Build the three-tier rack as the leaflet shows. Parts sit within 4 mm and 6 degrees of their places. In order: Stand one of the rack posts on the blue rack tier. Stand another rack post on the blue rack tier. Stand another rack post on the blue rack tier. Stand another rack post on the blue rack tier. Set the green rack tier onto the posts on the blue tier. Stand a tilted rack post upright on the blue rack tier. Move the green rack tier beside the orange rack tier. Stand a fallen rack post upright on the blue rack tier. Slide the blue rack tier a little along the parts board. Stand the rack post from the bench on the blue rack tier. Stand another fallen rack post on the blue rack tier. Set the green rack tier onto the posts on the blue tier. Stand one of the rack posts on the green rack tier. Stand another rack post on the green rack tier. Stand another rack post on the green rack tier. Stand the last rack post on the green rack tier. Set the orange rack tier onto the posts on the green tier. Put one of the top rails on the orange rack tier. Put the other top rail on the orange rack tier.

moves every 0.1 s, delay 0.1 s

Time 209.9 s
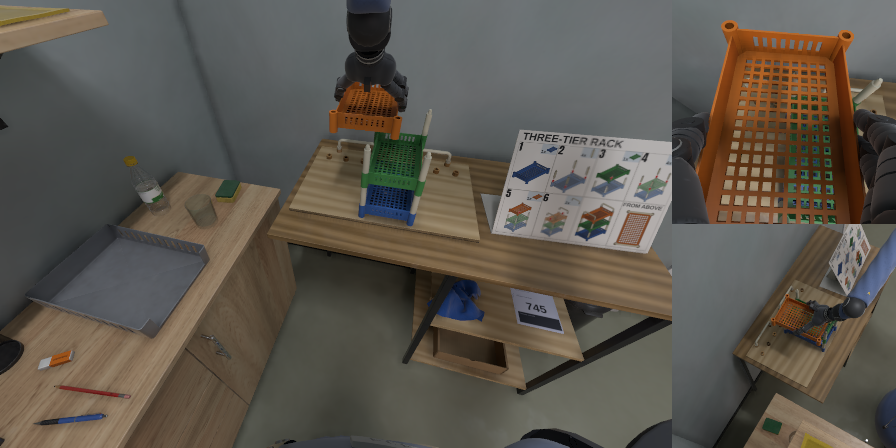C546 R526573436513575565598500480146t500414677i515583679m485584678e609473341

R540503488e539510485
R530502491e530509488
R520501494e521507492
R509500497e511505496
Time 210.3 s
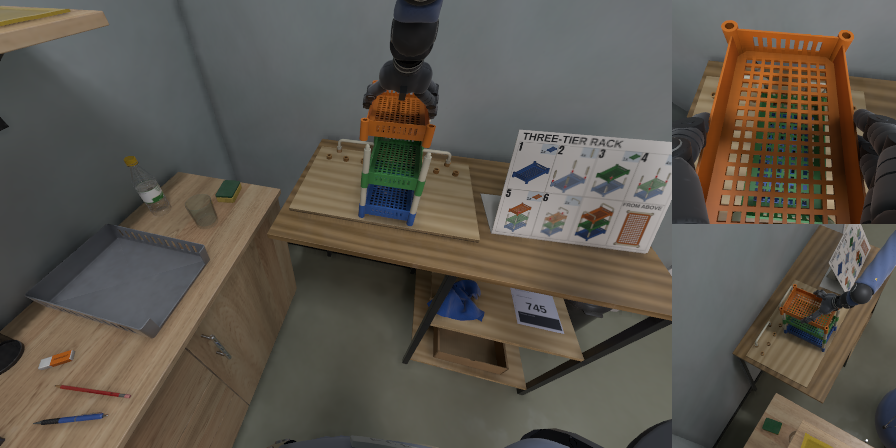C546 R544575432513575565598500480146t500414677i515583679m485584678e625476335

R501499498
hold
hold
R499501499499502499500
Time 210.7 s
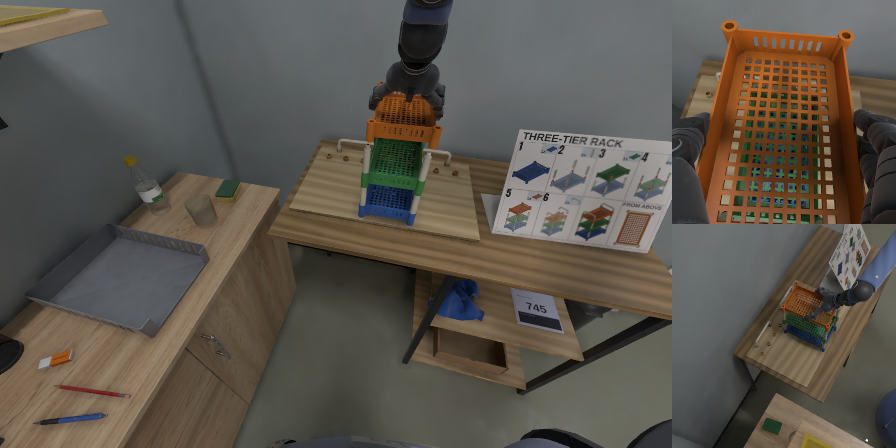C546 R547576432513575564598500480146t500414677i515583679m485584678e628477333

R499504499499504499500
R498507499
R499507499500501500500
R500507498
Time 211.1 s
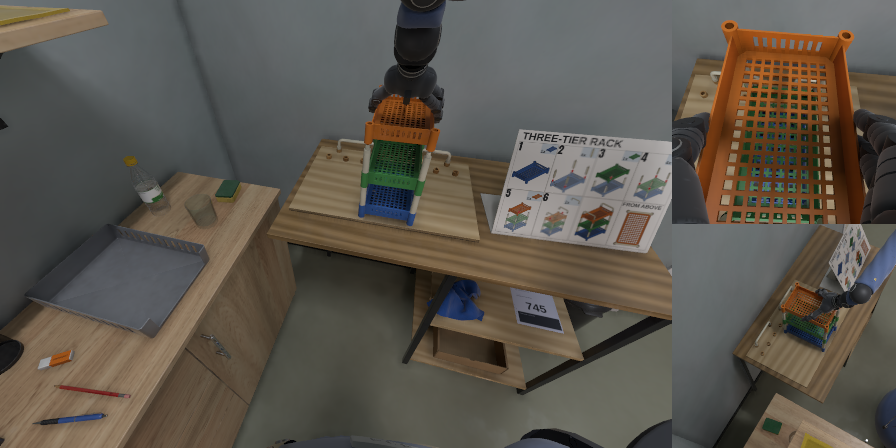C546 R547578432516576563597498477146t500414677i515583679m485584678e625477336

R500507498
R499507499
R498506499
R498503499
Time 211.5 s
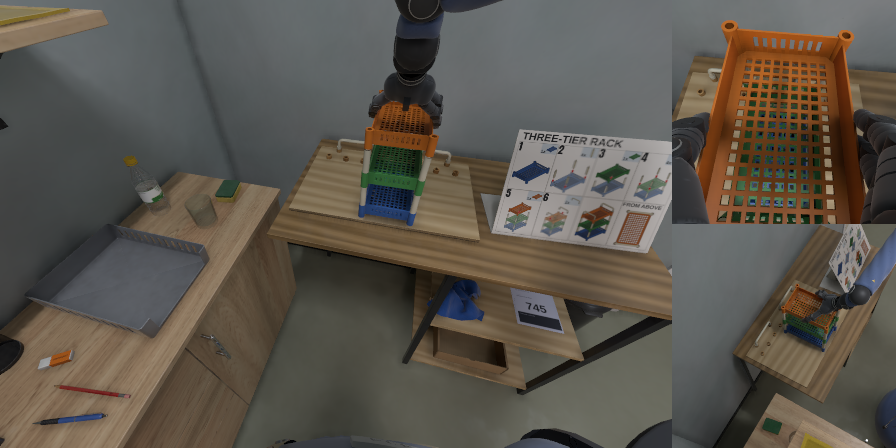C546 R547582432516576563597499476146t500414677i515583679m485584678e625479337

R499500498
hold
hold
R499501499t500517504i500487503m500486504
R499500499t500506502i500496502m500495502
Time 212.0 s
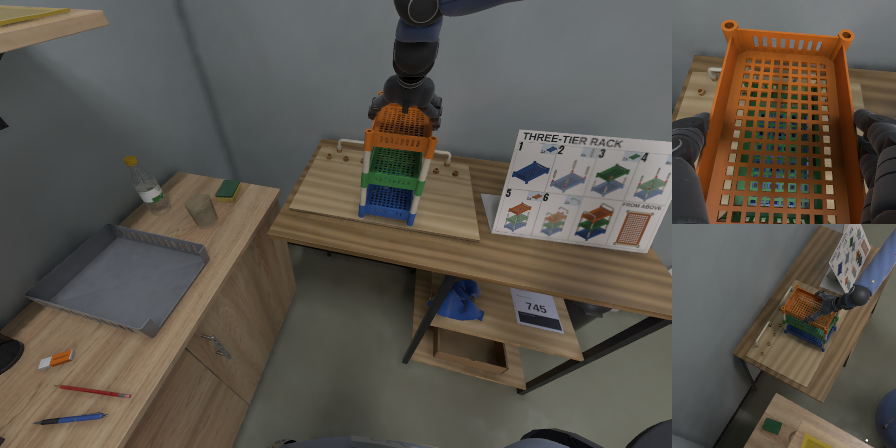C546 R547583432516576563597499476147t500414677i515583679m485584678e625479337

Rt500499500i500501500m500501500
Rt500498500i500502500m500502500
Rt500497500i500503500m500502500
Rt500497501i500504500m500503501
Rt500497501i500504500m500503501
Ri500503500
hold
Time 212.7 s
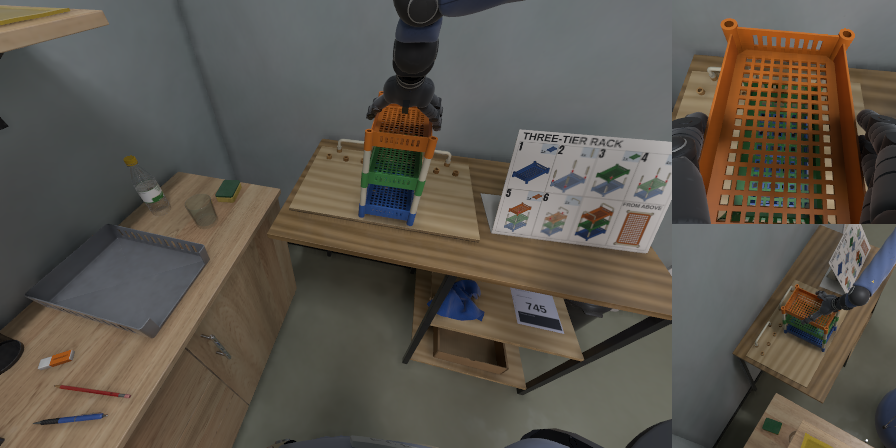C546 R547583432516576563597499477152t500407676i515589678m485592677e625479337

hold
R499490499
R499480499t500502500m500497501
R499472499e502489490
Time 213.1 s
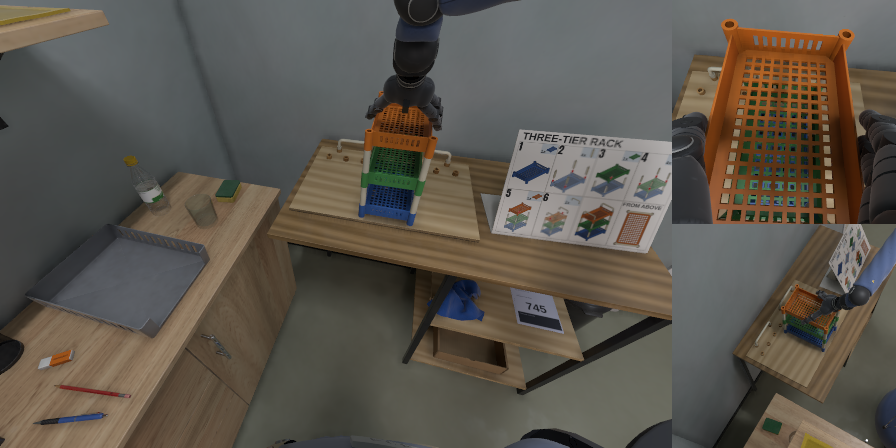C546 R547582432516576563597499477152t500407677i515590678m485592678e625479337

R499468498m500499500e502487489
R498460500e501486488
R496456503500502501500e498486490
R489464514500507504500e486490501
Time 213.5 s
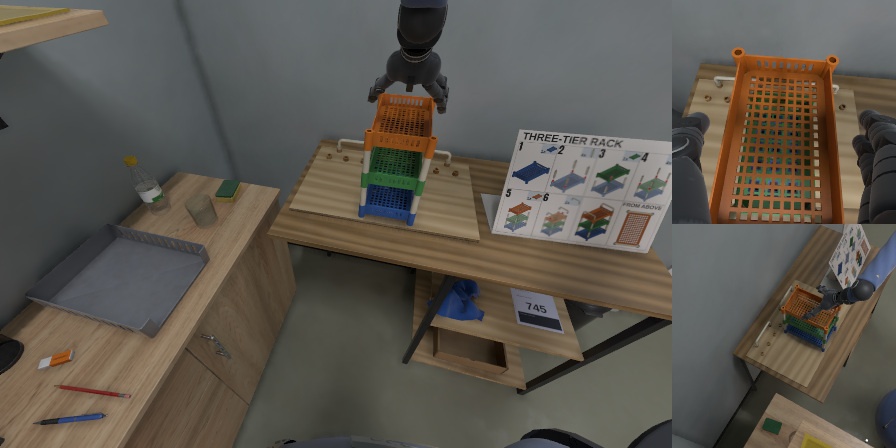C546 R547568432516576563597499477152t500408676i515590678m485590678e625473332

R482476526500513508500t500505500i500496500m500496500e472494513
R477490532499515509500t500512500i500488500m500488500e460490516
R476495534499516509500t500512500e458491517
R477496533500516510500t500510499i500490499m500490499e461501521
